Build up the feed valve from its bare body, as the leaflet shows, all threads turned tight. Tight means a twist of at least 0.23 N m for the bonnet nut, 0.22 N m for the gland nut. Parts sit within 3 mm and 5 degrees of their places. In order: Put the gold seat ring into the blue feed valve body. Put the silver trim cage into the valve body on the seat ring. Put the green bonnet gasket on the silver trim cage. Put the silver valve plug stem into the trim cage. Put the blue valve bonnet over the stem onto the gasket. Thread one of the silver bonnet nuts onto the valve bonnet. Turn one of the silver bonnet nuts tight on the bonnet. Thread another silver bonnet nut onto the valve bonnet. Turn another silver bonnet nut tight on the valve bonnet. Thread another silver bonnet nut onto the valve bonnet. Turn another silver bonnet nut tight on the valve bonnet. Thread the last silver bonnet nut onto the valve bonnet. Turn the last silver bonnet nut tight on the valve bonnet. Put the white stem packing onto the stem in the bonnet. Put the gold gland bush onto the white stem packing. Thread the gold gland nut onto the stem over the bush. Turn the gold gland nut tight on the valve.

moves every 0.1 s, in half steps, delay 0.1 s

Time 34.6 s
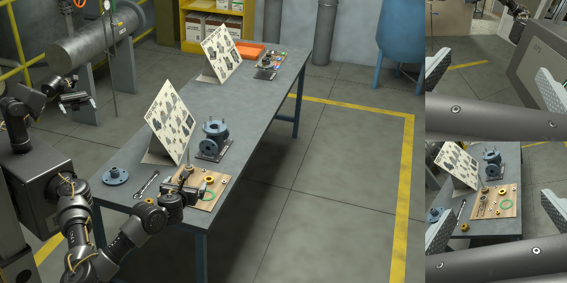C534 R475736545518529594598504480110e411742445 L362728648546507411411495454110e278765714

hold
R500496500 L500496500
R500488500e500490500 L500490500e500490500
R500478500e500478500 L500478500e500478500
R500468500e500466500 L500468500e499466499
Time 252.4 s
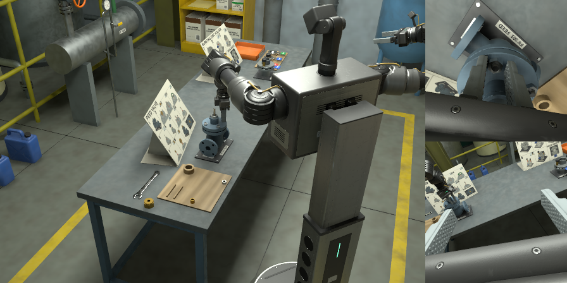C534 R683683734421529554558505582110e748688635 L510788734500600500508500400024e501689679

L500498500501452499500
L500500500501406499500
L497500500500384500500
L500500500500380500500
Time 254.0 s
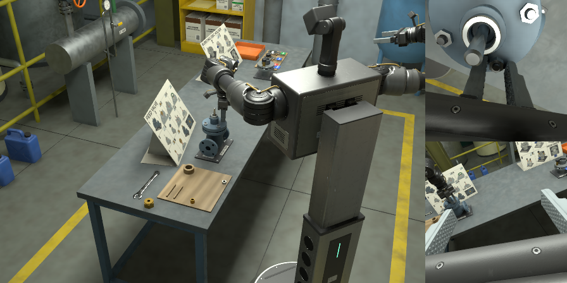C534 R683683734421529554558505582110e748689636 L510788734500600500500500600024e499697678

L500500497500380500500e499500501
L499498499500382500500e498498496
L500498500500382500500e501500499
L500502500500380500500e503500500
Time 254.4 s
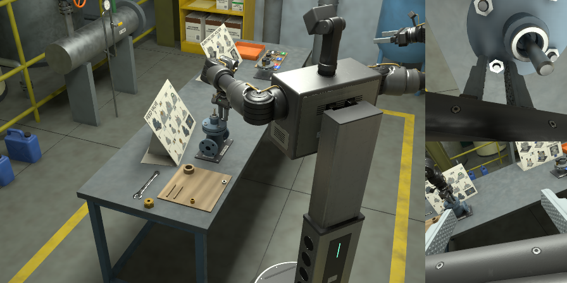C534 R683683734421529554558505582110e748689636 L510788734500600500423500564024e498697678

L500500500501380499500e497500500
L500500500500380500500e501500499
L499500499500380500500e500500500
L500500500500388500500
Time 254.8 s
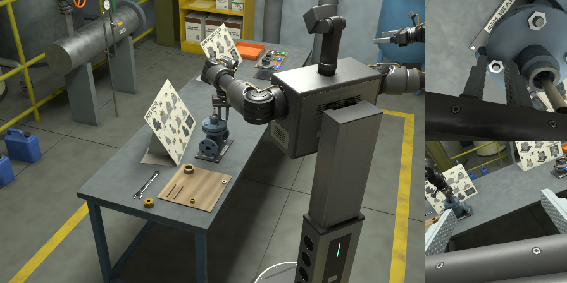C534 R683683734421529554558504582110e748688636 L510788734500600500402500482024e499697678

L499498501500430500500
L501502499500474500500
L501500499
hold
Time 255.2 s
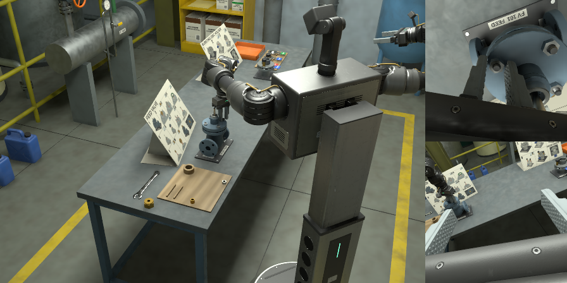C534 R683683734421529554558505582110e748688636 L510788734500600500418500443024e499699678

hold
hold
L500500500500500500476
hold
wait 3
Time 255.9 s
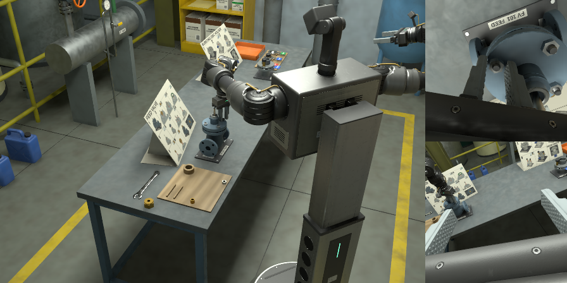C534 R683683734421529554558505582110e748688636 L510788734500600500418500443024e499699678

hold
L500500500
hold
L500500500500526500500
L500500500500572500500
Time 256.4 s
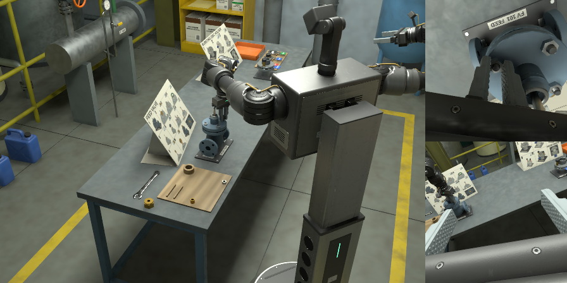C534 R683683734421529554558505582110e748688636 L510788734500600500418500443016e499699678

L500502500500606500500e501476501
L500502500500618500500
L500502500500620500500
L500502500500620500500e506470505
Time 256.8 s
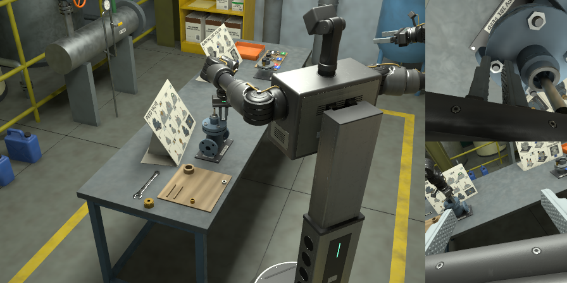C534 R683683734421529554558504582110e748689636 L510788734500600501400500505016e499695678

L500502500500618500500
L500502500500620500500e506486502
L501502499499620501500e504500501
L501502499499620501500e503500503
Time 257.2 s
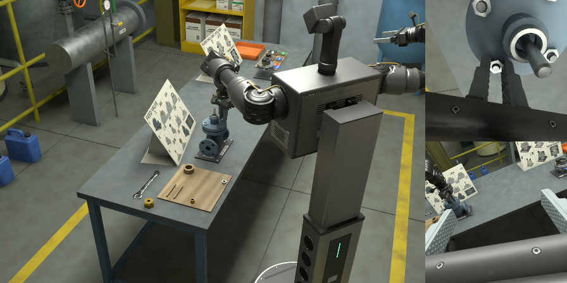C534 R683683734421529554558504582110e748688635 L510788734500600501440500580016e500690679

L501502499500620500500e499502499
L501502499500620500500e499504499
L501502499500618500500e499502501
L501502499500618500500e499502501
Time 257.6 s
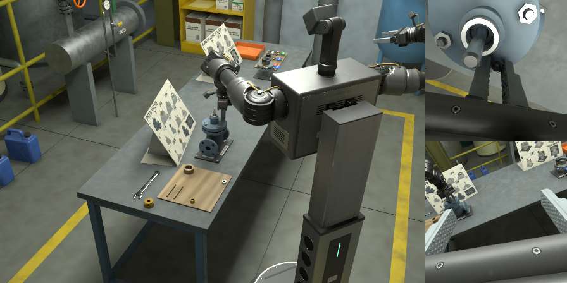C534 R683683734421529554558504582110e748689636 L510788734500600500523500597016e500690679

L501502499500620500500e499504499
L501502499500620500500e499504499
L503502497500620500500e499500499
L500502497500620500500e499498499
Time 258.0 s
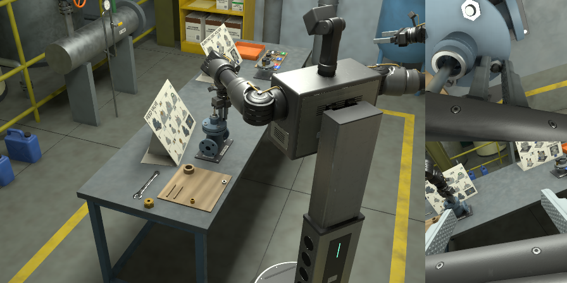C534 R683683734421529554558504582110e748689636 L510788734500600501589500545016e500690679

L500502497499620501500e501504501
L500502497499618501500e502502504
L500502497500618500500e500498500
L500502497500618500500e499500499
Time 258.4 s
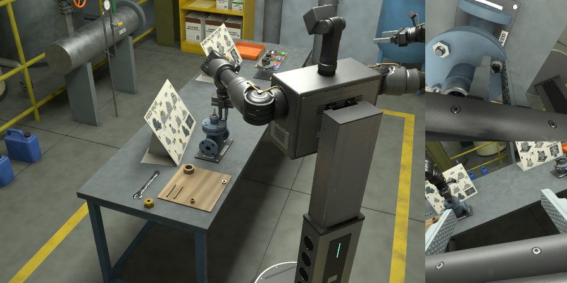C534 R683683734421529554558505582110e748689636 L510788734500600501592500460016e500690679

L500502497499618501500e500508500
L500502497499618501500e501508499
L500502497500594500500
L499500499500548500500
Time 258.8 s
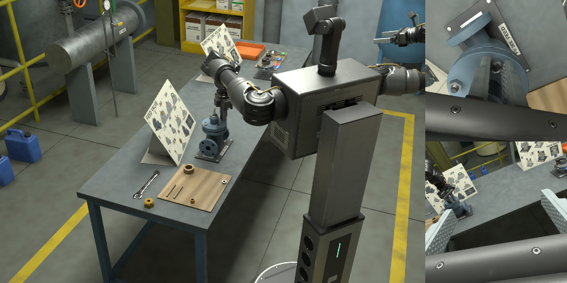C534 R683683734421529554558505582110e748689636 L510788734500600501529501404016e500690679

hold
hold
L499500499500498500510
L499500499500498500508
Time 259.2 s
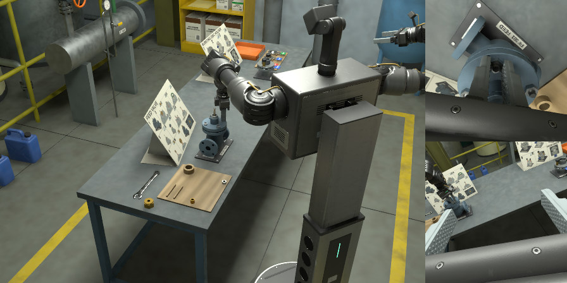C534 R683683734421529554558505582110e748689636 L510788734500600501508501400016e500690679

hold
hold
L500500500500492500500
L500500500500452500500
